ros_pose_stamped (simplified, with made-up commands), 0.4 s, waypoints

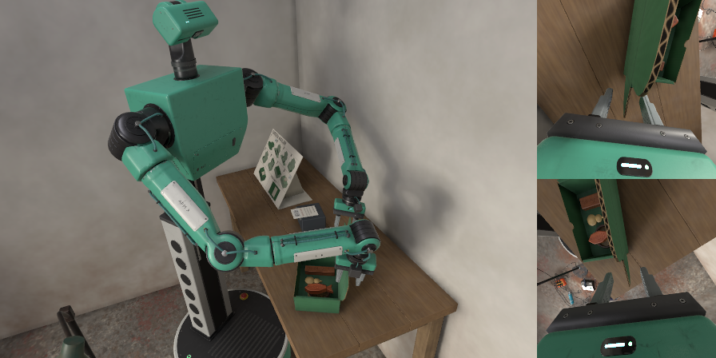R 605 4 191, -23 9 -97, 89 43 -17, 50. L 478 252 159, -9 -23 -97, -89 -42 19, 50. Base. Camera 910 -731 1016, -54 68 -50, 81 57 -9
right_pose: {position: {x: 0.6054, y: 0.0044, z: 0.1907}, orientation: {x: -0.534, y: -0.836, z: 0.026, w: 0.121}}
right_gripper: {position: 0.0505}
left_pose: {position: {x: 0.4783, y: 0.2516, z: 0.1594}, orientation: {x: 0.841, y: -0.526, z: 0.023, w: 0.124}}
left_gripper: {position: 0.0499}
base: {forward: 0.0000, left: 0.0000, turn_left: 0.000}

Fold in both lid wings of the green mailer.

right_pose: {position: {x: 0.6047, y: 0.0047, z: 0.1900}, orientation: {x: -0.534, y: -0.836, z: 0.024, w: 0.120}}
left_pose: {position: {x: 0.4784, y: 0.2521, z: 0.1574}, orientation: {x: 0.842, y: -0.526, z: 0.025, w: 0.122}}
